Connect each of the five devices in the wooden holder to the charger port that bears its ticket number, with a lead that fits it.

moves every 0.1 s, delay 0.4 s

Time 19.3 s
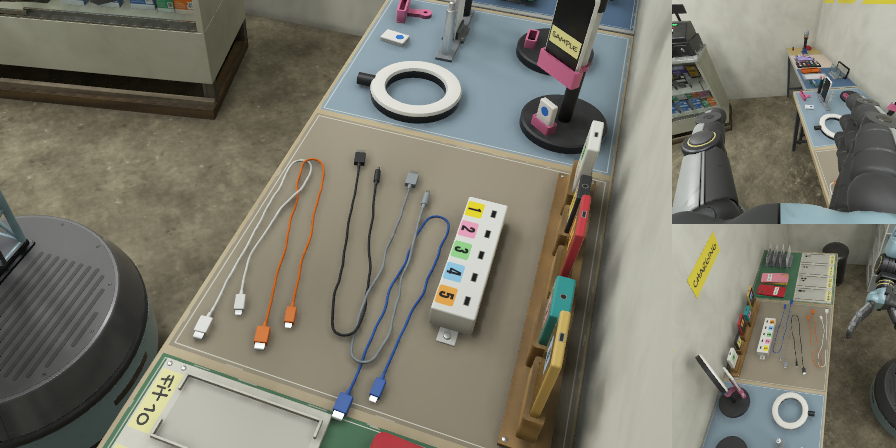C547 R448596467546530584587504451152t500408676i530590678m500590678r470590678e370471389

hold
Ri500503499r500503499
Ri500513494r500513494
Ri500520490r500520490
Ri500528483r500528483
Ri500522485r500522485
Ri500512491r500512491
Ri500506495r500506495
Ri500503497r500503497
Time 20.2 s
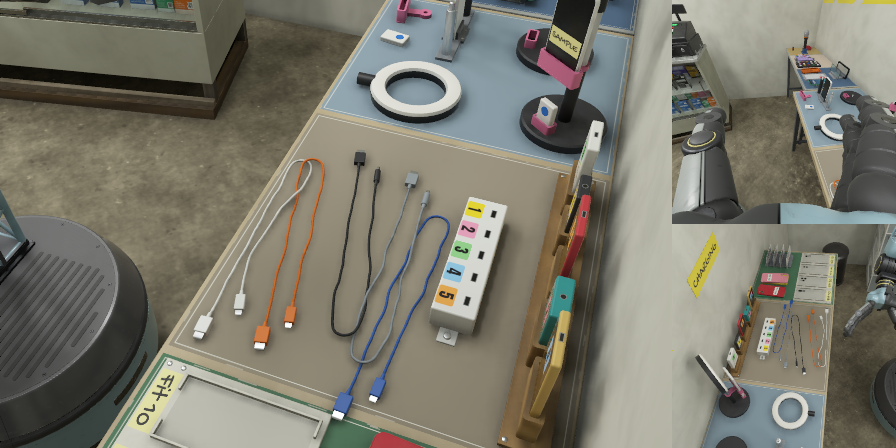C547 R448596467546530584587504451152t500408676i530610668m500590678r470610668e370471389

hold
R500502500i500503498r500503498
R500507500i500504496r500504496e500507500
R500514500i500503497r500503497e499514501
R500520500i500501499r500501499e499520501
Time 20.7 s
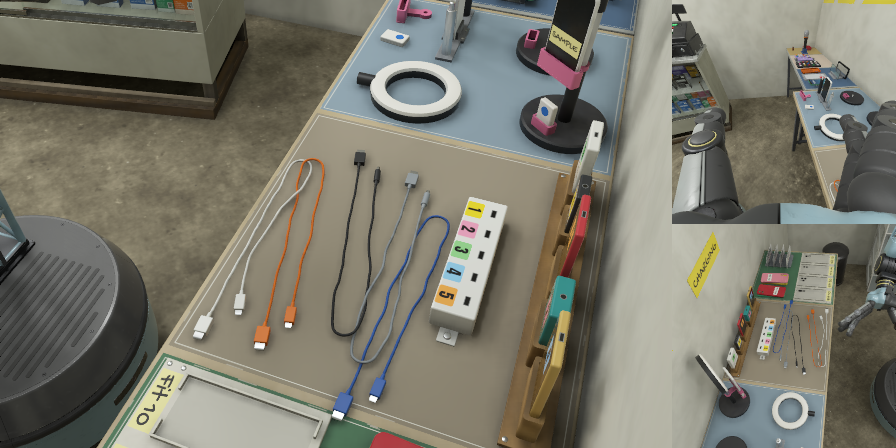C547 R448596467546530584587504451152t500407676i530622660m500590678r470622660e370471389

R500524500e501524499
R500527500e503527496
R500525500e502525497
R500522500e500522499
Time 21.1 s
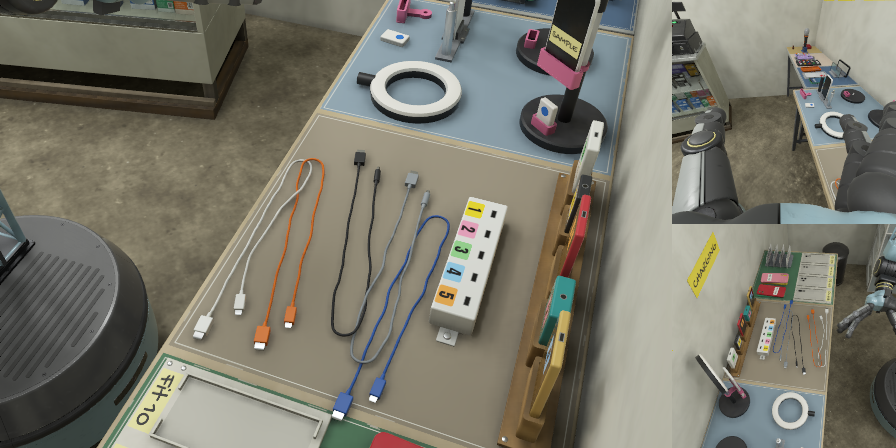C547 R448603467546530584587504451152t500407676i530625657m500590678r470625657e370476389

R500520500e499520501
R500521500e500521501
R500521500e500521501
R500521501e500521500
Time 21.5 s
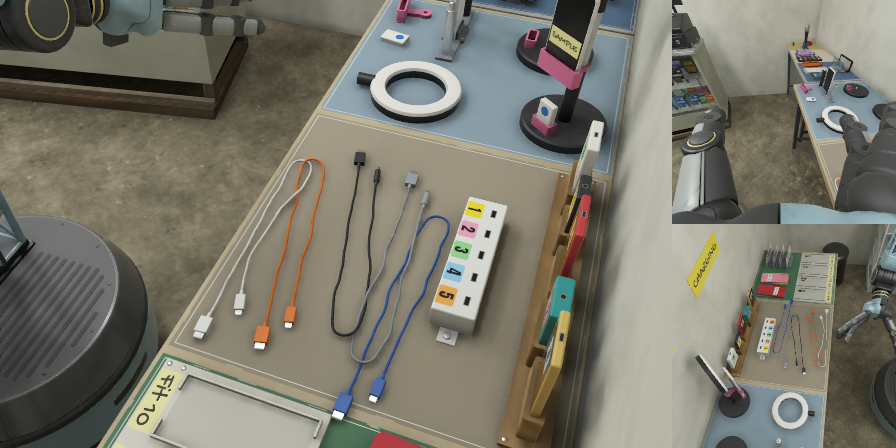C547 R448612467546530584587504451152t500407676i530625657m500590678r470625657e371487388

R499520501e500520500
R499519500e499519500
R500519500e499519501
R500517500e498518503
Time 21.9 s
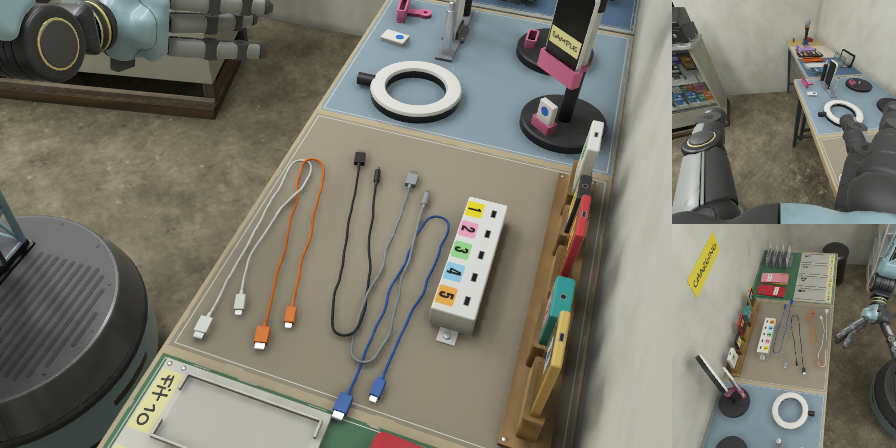C547 R448621467546530584587504451152t500407676i530625657m500590678r470625657e371496388

R500512500e497513504
R500505500e498506503
R500501500
hold
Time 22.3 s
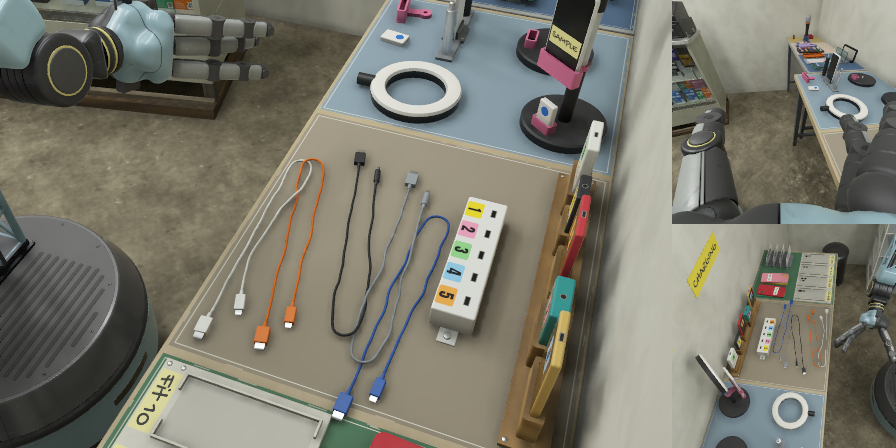C547 R448630467546530584587504451152t500407676i530625657m500590678r470625657e370504388

hold
hold
R501501497499500500500t500502500m500499500
R503501493497500501500t500505500m500495500
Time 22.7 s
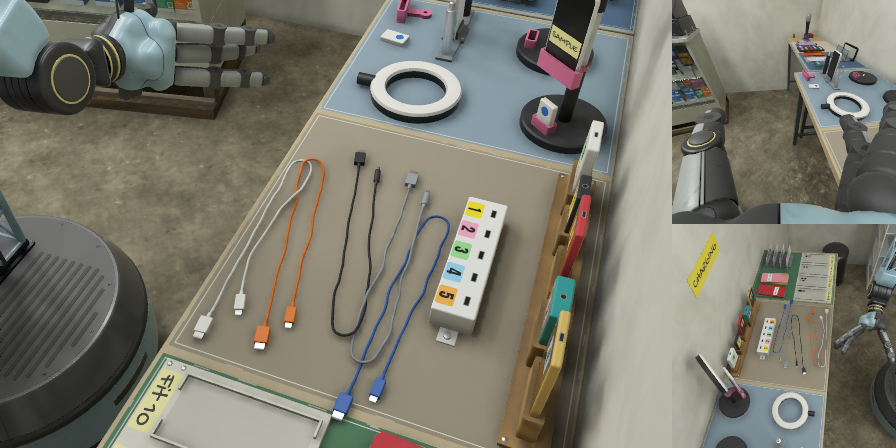C547 R448631467546530584587504451152t500407676i530625657m500590678r470625657e370505389

R505501488495500502500t500508500m500492500
R507501484493500503500t500510500m500490500
R509502479491500504500t500510499m500490499
R509503476490500504500t500509499m500490499
R509504475490500504500t500507500m500490500
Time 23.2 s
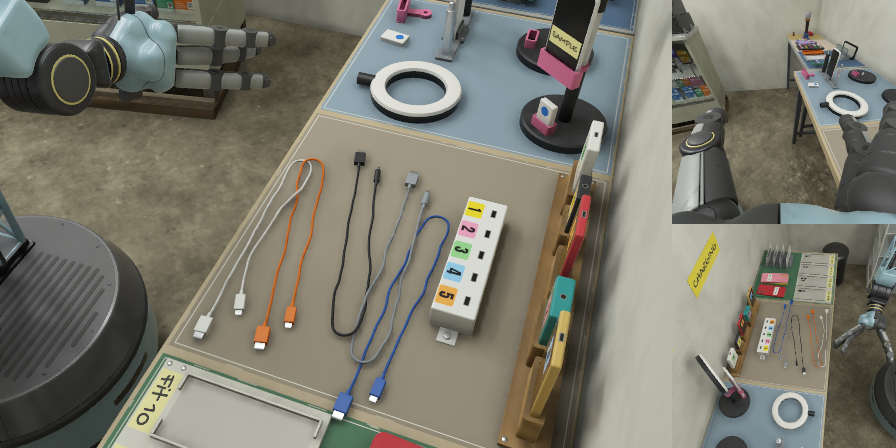C547 R448631465545532583587504451152t500411676i530625657m500586679r470625657e369503391

R510504474489500504500t500506500m500490500
R510504474489500505500t500506500m500489500
R509504475490500505500t500507500m500488500
R509506474490500504500t500508500m500488500
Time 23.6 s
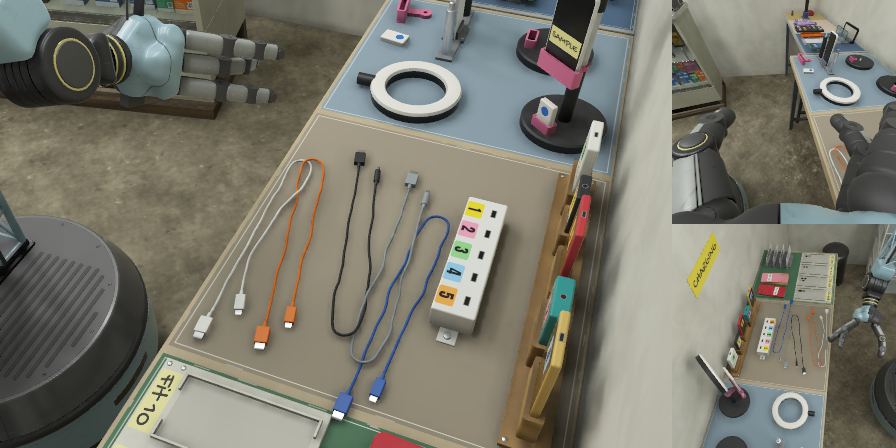C547 R452632454543547577587502451125t500424676i530625657m500572678r470625657e369497398

R509506473489500504500t500508500m500489500
R510506473489500504500t500509500m500489500
R509506474489500504500t500509499m500489495
R509507473489500504500t500509500m500488490
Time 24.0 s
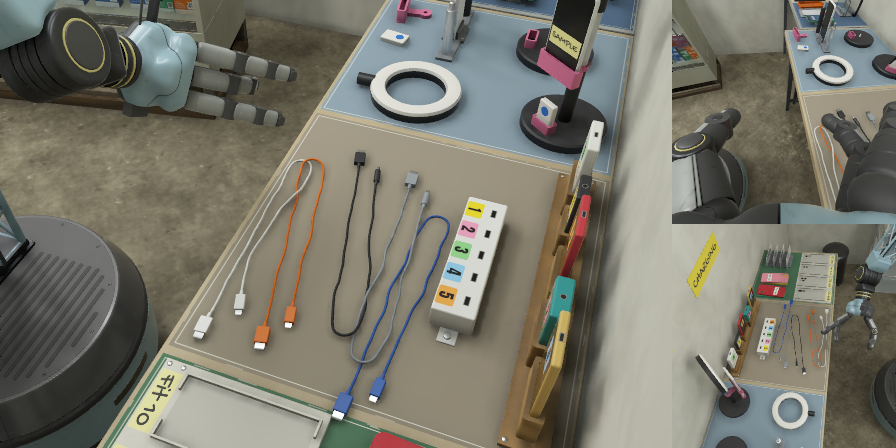C547 R456635443539560570587501451104t500431676i530625657m500558678r470625657e371493405

R510506472489500504500t500509500m500489486
R510507473489500505500t500510500m500490487
R510507472490500505500t500509499m500490492
R511507473490500504500t500510494m500490496
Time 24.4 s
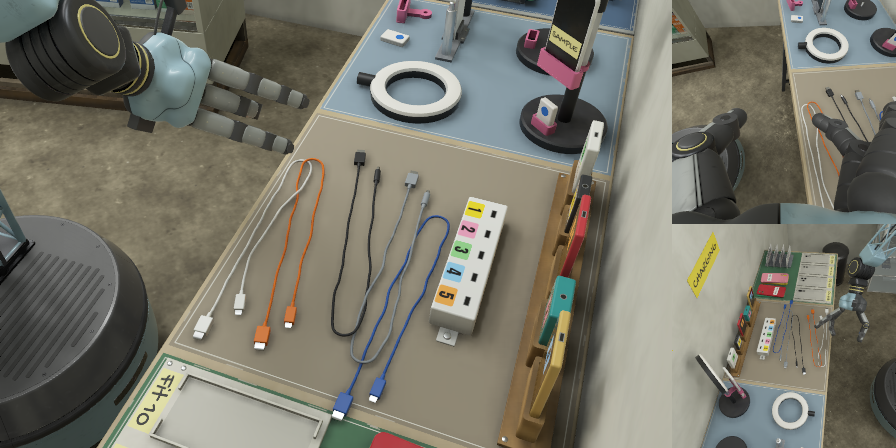C547 R459638431535572559587499451080t500440676i530625657m500543673r470625657e374491410

R511508472489500504500t500510489m500490499
R511508473489500504500t500511485m500494499
R511508473489500504500t500510487m500495500
R512508473490500504500t500510492m500497500
